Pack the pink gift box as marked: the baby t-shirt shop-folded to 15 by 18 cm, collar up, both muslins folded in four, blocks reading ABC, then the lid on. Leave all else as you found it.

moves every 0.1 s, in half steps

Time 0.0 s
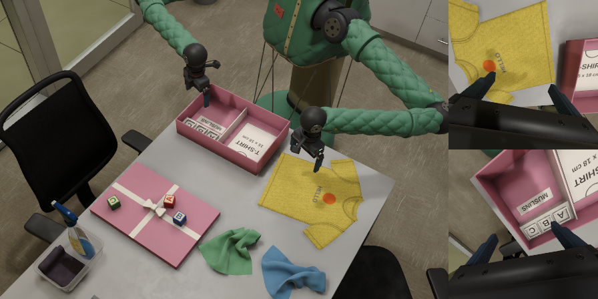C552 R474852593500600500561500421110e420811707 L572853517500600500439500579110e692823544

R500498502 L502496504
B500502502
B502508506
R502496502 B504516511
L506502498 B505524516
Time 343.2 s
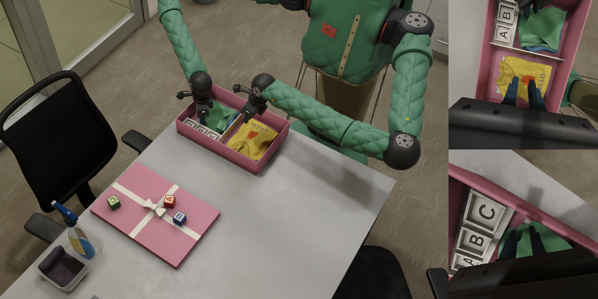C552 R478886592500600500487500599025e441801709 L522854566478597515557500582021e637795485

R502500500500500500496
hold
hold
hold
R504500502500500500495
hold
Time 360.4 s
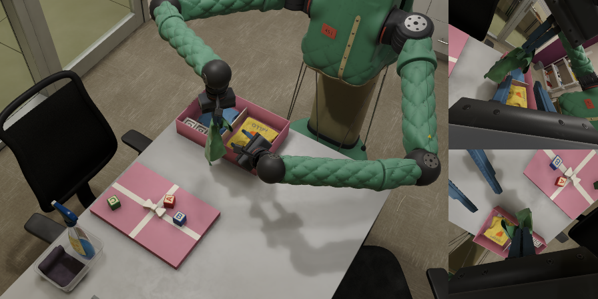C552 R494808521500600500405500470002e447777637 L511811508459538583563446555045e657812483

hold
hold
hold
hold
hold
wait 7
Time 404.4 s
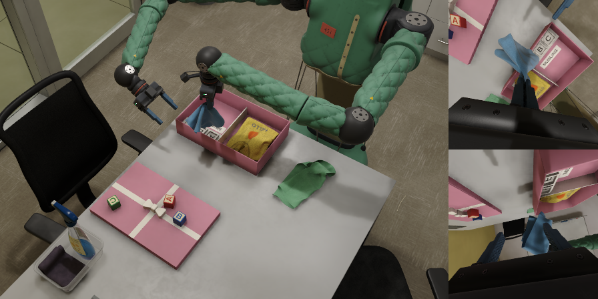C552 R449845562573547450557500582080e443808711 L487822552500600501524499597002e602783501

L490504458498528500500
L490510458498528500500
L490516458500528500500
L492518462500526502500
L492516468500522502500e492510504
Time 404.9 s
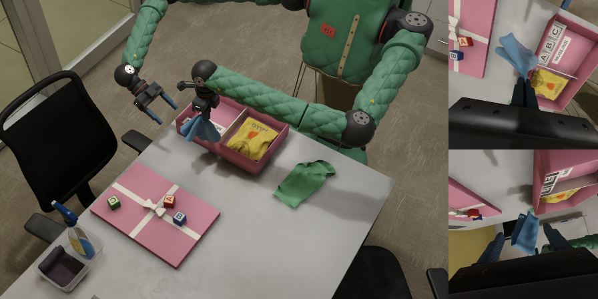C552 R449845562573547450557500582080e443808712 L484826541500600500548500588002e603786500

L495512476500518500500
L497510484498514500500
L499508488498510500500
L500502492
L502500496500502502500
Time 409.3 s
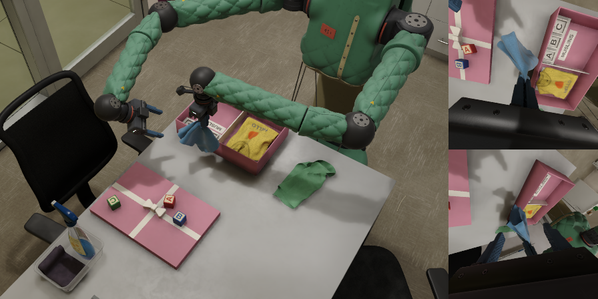C552 R445828536570566527489472595080e444790644 L483829537500600500556500583002e604787500

R525502485508480504500e528428421
R525502485508480502500e536426418
R525506485510480502500e544432408
R525508487510480502500e550442406
R523510487510480502500e557446403
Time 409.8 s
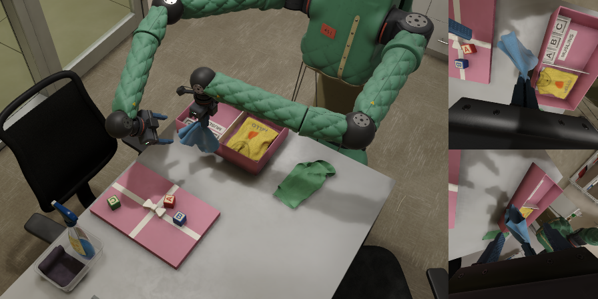C552 R452830532562563546472463589080e453767627 L483829537500600500556500583002e604787500

R521510487508482502500e559458403
R520510489506486500500e556476413
R516508493506490500500e547494428
R512504495504494502500e535504442
R508502498502496502500e526514453
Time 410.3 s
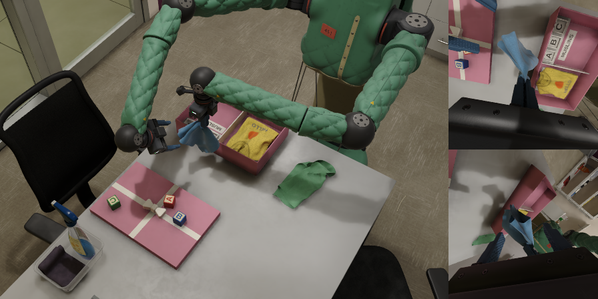C552 R456833529557560557462458582080e464755612 L483829537500600500556500583002e603787500

Re518520465
hold
hold
hold
hold
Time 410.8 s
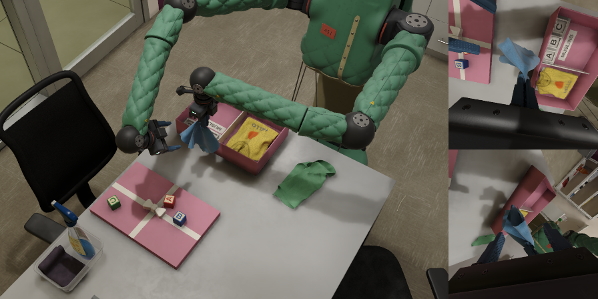C552 R456834529556560558461458582080e465754611 L483829537500600500556500583002e603787500

hold
R504498502
hold
hold
R504496502
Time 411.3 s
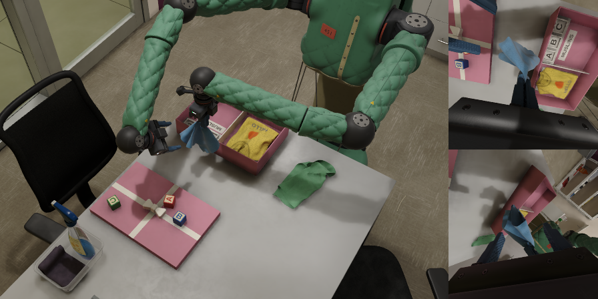C552 R456834529556560558461458582080e465754611 L483829537500600500556500583002e603787500

hold
hold
hold
hold
hold
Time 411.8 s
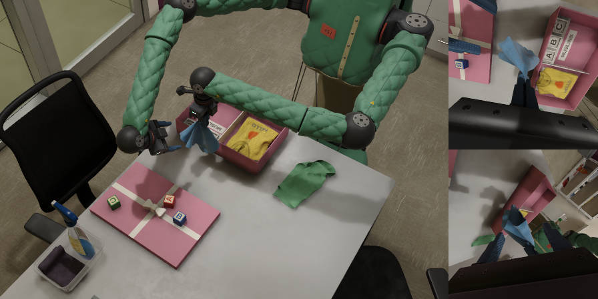C552 R456834529556560558461458582080e465754611 L483829537500600500556500583002e603787500

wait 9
L502496500500502500500
R504498504 L502496500500504500500
Re499536486 L504496502500506500500
R504498506500502500500e494542490 L504496502500508500500
R504498508502504500503e494542492 L502498502500510500500
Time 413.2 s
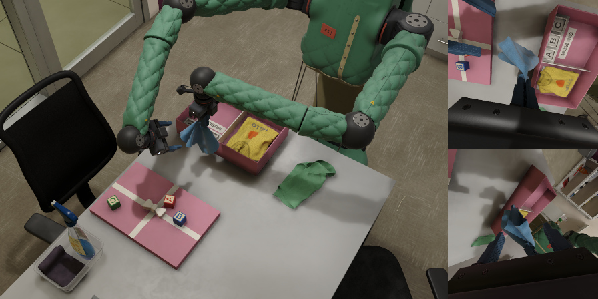C552 R457834530556560557461458582080e463755613 L483829537500600500560500580002e603787500

R506498506502504500500e496540492 L502498502500512500500
R506500506500504502504e496536490 L504496500500512500500
R506500508500504502500 L504496500500514500500
R508498510500506500500 L504496500500516500500
R508498508502506500500e498532490 L502496502500516500500
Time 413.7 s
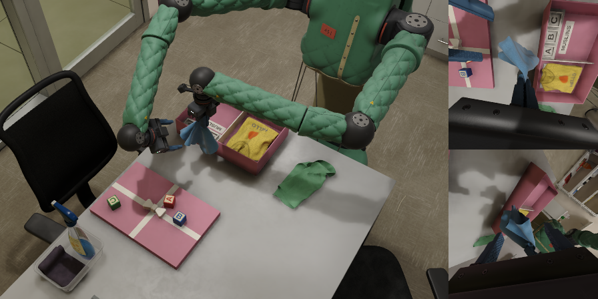C552 R458835531558559555465457583084e460757617 L483829537500600500570500572002e603787500

R506500508502504500504e498536490 L502496502500516500500
R506502510500504502500e498528490 L502498502500516500500
R506498508500504502500 L504498500500516500500
R508498508502504500500 L504496500500516500500
R508500508502506500503 L504496500500516500500
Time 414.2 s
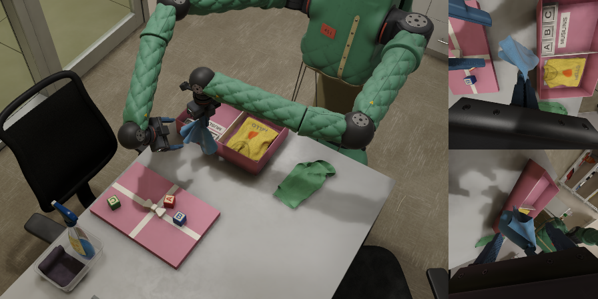C552 R459836533560559554469455584088e458758620 L483829537501600500580500561002e603787500

R506500508 L502496502500516500500
R504498510500504500500 L502496502500516502500
R506500510500506500500 L502496502500516502500
R506500508500506502503e501522484 L504496500500516500500e492502504
R506500506502504502500e505518484 L504496502500516500500
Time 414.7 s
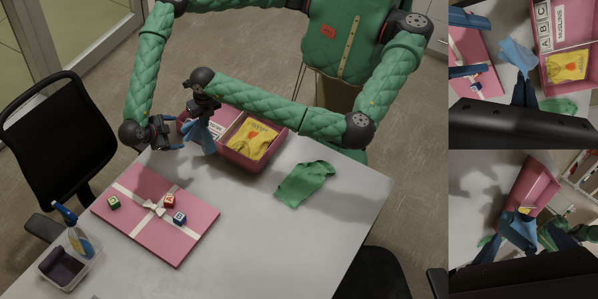C552 R460837535562559551473455585094e457758623 L483829537500600500588500547002e603786500

R508498508502504500500e503518484 L504496500500514500500
R508498508e500524490 L502496500502512500500
R504500506500502500500e498534490 L502498502502510500500
R502498504e499532486 L502496502500508500500
R504498504500502500500 L504496502500506500500
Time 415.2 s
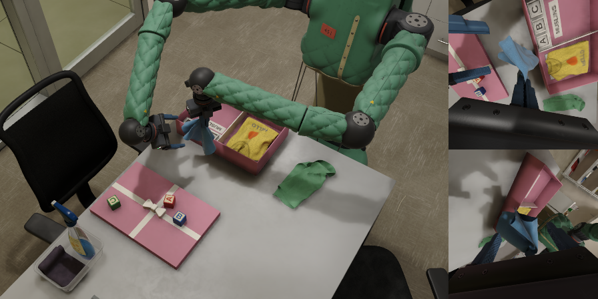C552 R460837537564558550475454585094e455759626 L483829537501600501593499538002e603786500

L504496500500504500500
R504496502500502502500
L504496502500502500500
hold
hold
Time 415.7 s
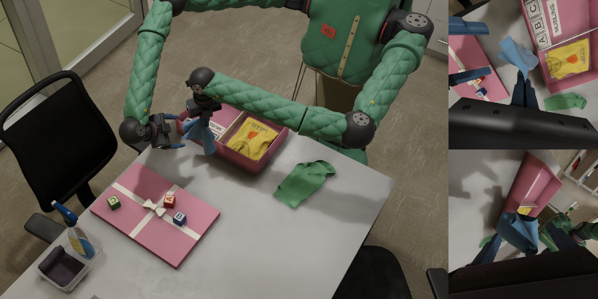C552 R461837537564559549476454586094e455759627 L483829537501600501593499535002e603786500

hold
hold
hold
hold
R506498504
R508500506
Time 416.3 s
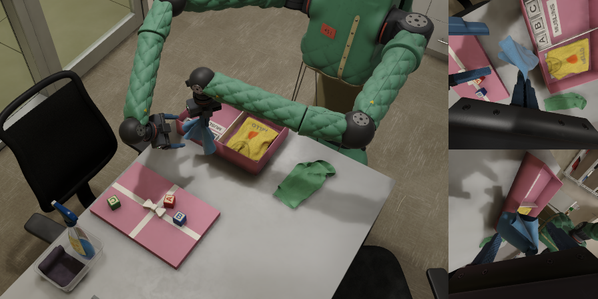C552 R461838537564559549476454586094e455759627 L483829537501600501593499536002e603786500

R510502508
R513506511
R517508513502500500500
R519510515
R519512515
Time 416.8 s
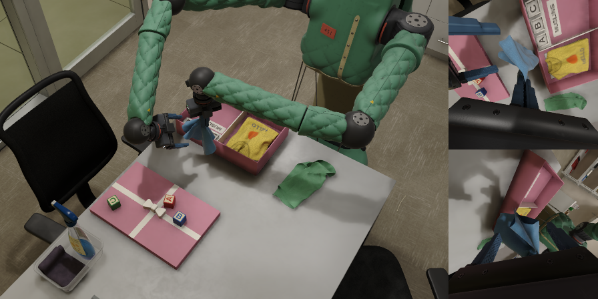C552 R464840540564558550476453585094e453759629 L483829537501600501593499536002e603786500

R517512515
R517510515
R515506511
R512504507
R508502506
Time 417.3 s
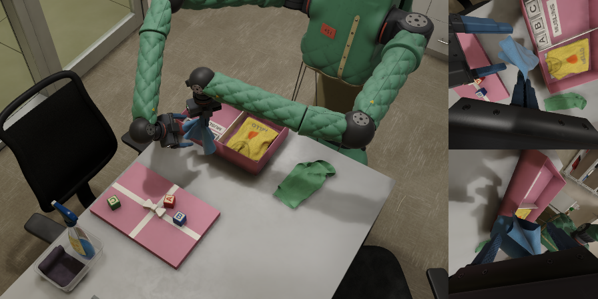C552 R468844543564558550476453585094e452760632 L483829537501600501593499536002e603786500

hold
hold
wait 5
R502494502500500500486
hold
hold
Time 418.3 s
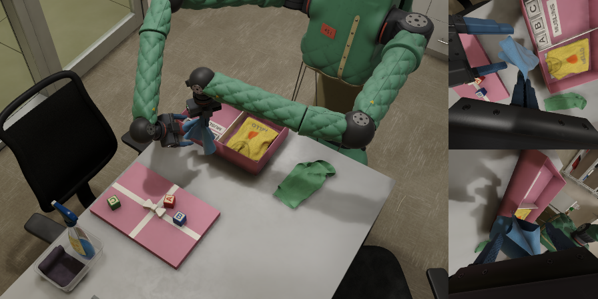C552 R468844543564558550476453585080e452760632 L483829537501600501593499536002e603786500

hold
R504498500500500500486
hold
hold
hold
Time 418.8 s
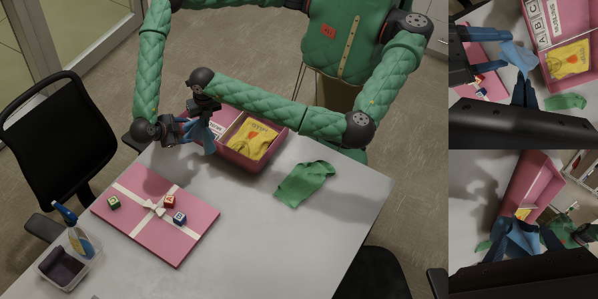C552 R468844543564558550476453585066e452760632 L483829537501600501593499536002e603786500

R502496502500500500490
R502496502500500500490
R502496502500500502496
hold
R504496500500500500500
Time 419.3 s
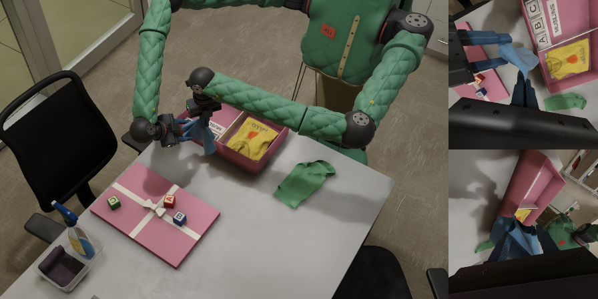C552 R468844543564558550476453585052e452760632 L483829537501600501593499536002e603786500

hold
hold
R502496502
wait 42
R502496500500500500490
R502496500500500500490
R504496502500500500490
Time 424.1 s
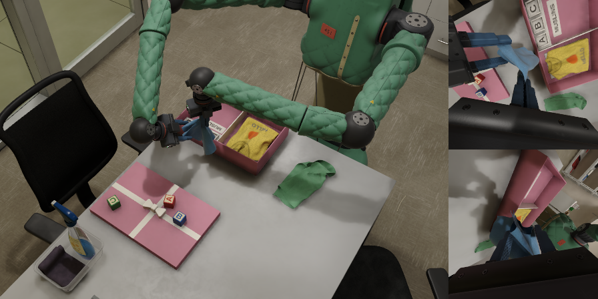C552 R468844543564558550476453585042e452760632 L483829537501600501593499536002e603786500

R504496502500500500496
hold
hold
R502498500500500502490
hold
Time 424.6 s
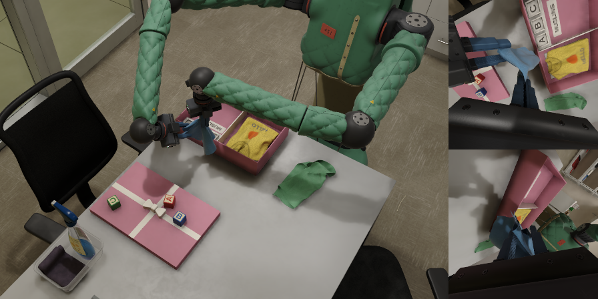C552 R468844543564558550476453585028e452760632 L483829537501600501593499536002e603786500

R504496502500500500497
hold
R502496502500500500490
hold
hold
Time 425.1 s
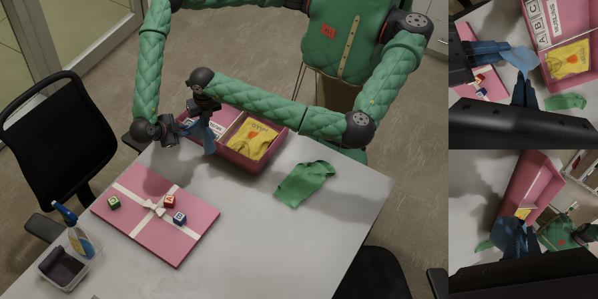C552 R468844543564558550476453585015e452760632 L483829537501600501593499536002e603786500

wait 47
R504496500500500500492
R504496500500500500492
R502496502500500500492
hold
R502496502500500502495
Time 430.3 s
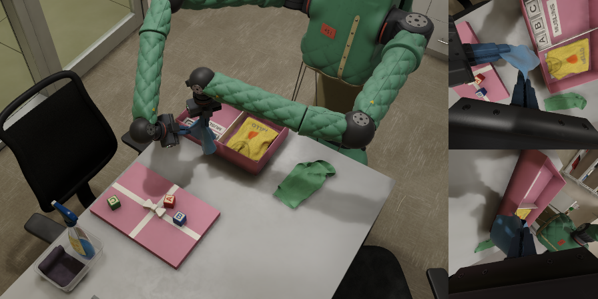C552 R468844543564558550476453585005e452760632 L483829537501600501593499536002e603786500

hold
hold
hold
hold
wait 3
R504496500498502500500
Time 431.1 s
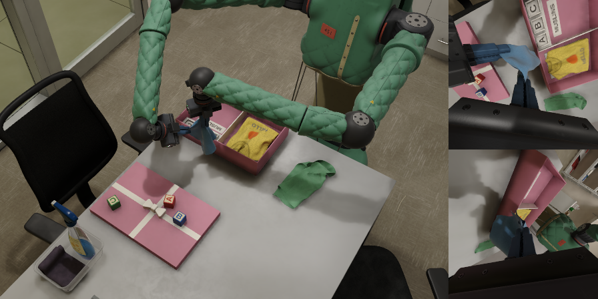C552 R468844543564558550476453585003e452760632 L483829537501600501593499536002e603786500

R502496502 L502498500500498502500
R500498504498504502500 L502498502500494502500
R500498504496506502500e496522498 L502498502500490502500
R498496504494508504500e490528506 L500500502502486504500
R496496504494510504500 L500502502502484504500
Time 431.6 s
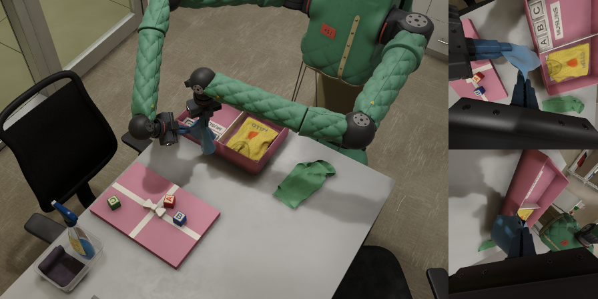C552 R467844544565561545481455587003e450761636 L482830537499600501591500542002e604787500

R494496506492512506500e491518514 L500502502502482504500
R496496506490514508500 L498502504502480506500
R494496508490514508500 L498504504504480506500
R494496508490514508500e487522525 L498504504504480504500
R492498508490516510500e484532533 L498504504504480504500
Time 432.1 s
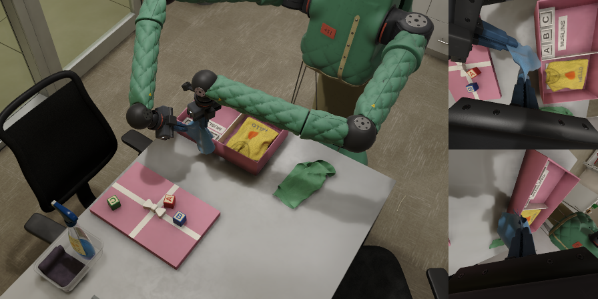C552 R465844546565569532495462592003e446761647 L481831538495600504581502559002e605790499

R490498508492516510500e489520529 L496506506504482504500
R490496510493516512500e493506522 L496508504504484504500
R492496510493514514500 L496506504502486504500
R492496510493514514500 L496506506502488504500
R492496510493514514500e493512522 L496506506504488504500
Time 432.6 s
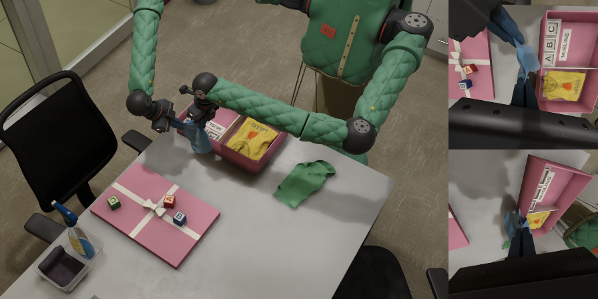C552 R462844548560578517513469594003e444760659 L480834539491599506571503570002e605793499

R492496510493514514500e489528529 L496506504504490502500
R491498512493514516500 L494508506502490502500
R491498512493514516500 L494510508502492504500
R492498510493514516500 L494510506502492504500
R492498510495514516500 L496508504502492502500
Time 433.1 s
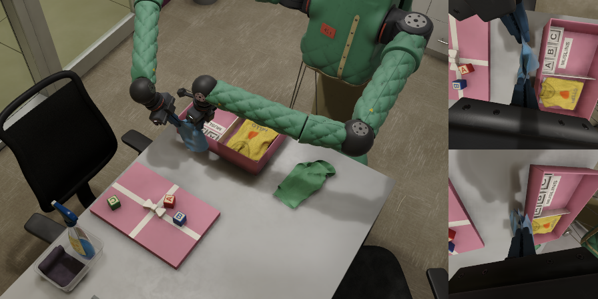C552 R458844551550587505529479593003e442761671 L477837540488599507565502576002e605796499

R491498512495514516500 L494510506502494502500
R491498512495514516500 L492510508502494502500
R491498514495514516500e497510520 L492512508502494500500
R493500514495514518500e493526524 L492512508502494500500
R491500514495514518500 L492512508500494500500
